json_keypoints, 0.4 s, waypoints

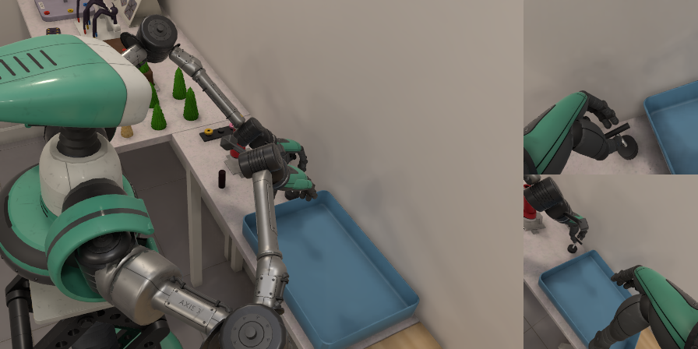R 418 -117 265, 0 0 -100, 92 40 0, 96, tips 15 -12 123, 21 106 124, 4 106 125, -13 107 122, -28 104 102. L 599 136 87, 21 -19 -96, -96 -25 -16, 18, tips 15 -29 124, 23 -62 125, 6 -63 125, -10 -40 66, -22 -39 60. Base. Camera 8 -799 1057, 34 66 -67, 91 -40 7
{"right": {"points": [417.6, -117.0, 385.3, 364.6, -140.1, 265.2, 471.0, -94.0, 265.3], "thumb": [14.9, -12.0, 123.1], "index": [21.1, 105.6, 124.2], "middle": [4.0, 106.3, 125.3], "ring": [-12.5, 106.7, 121.6], "little": [-28.1, 104.4, 102.2]}, "left": {"points": [573.6, 158.6, 201.7, 580.8, 131.1, 83.6, 617.3, 140.5, 89.8], "thumb": [15.5, -29.5, 124.5], "index": [23.5, -61.9, 125.2], "middle": [6.4, -63.4, 125.0], "ring": [-9.9, -40.4, 65.8], "little": [-21.6, -39.0, 59.8]}, "base": [0.0, 0.0, 0.000]}

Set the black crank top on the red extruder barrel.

{"right": {"points": [417.5, -116.9, 385.1, 364.5, -140.1, 265.0, 470.9, -93.9, 265.1]}, "left": {"points": [573.6, 158.5, 197.9, 589.2, 133.0, 81.2, 609.6, 138.3, 84.7], "thumb": [16.0, -38.9, 122.7], "index": [23.0, -56.2, 124.8], "middle": [6.4, -57.8, 124.5], "ring": [-9.9, -40.3, 64.7], "little": [-21.2, -39.0, 57.5]}, "base": [0.1, 0.0, 0.000]}
